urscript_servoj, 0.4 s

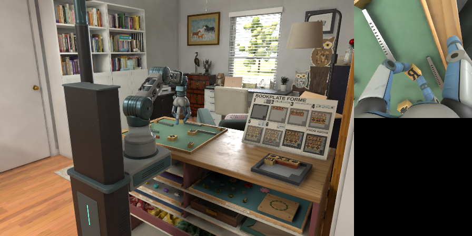R joints -46 35 51 59 0 70 80, 674 215 57, 0 0 -100, 35 -94 0, 29, tips 0 -23 158, 108 0 150, 0 25 158, -106 0 151. Torso joints 591. Base. Camera -655 -725 500, 78 57 -26, 59 -81 -1
servoj([-0.8067, 0.6192, 0.8862, 1.0266, 0.0005, 1.2267, 1.4031])
rq_move(208)
set_thumb([0.000, -0.023, 0.158])
set_index([0.108, 0.000, 0.150])
set_middle([0.000, 0.025, 0.158])
set_ring([-0.106, 0.000, 0.151])
set_torso([0.591])
set_base([0.000, 0.000, 0.0000])

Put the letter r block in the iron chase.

servoj([-0.8333, 0.7552, 0.7155, 1.1879, 0.0160, 1.2396, 1.4406])
rq_move(232)
set_thumb([0.000, -0.017, 0.156])
set_index([0.104, 0.000, 0.152])
set_middle([0.000, 0.014, 0.154])
set_ring([-0.104, 0.000, 0.152])
set_base([0.000, 0.000, -0.0001])
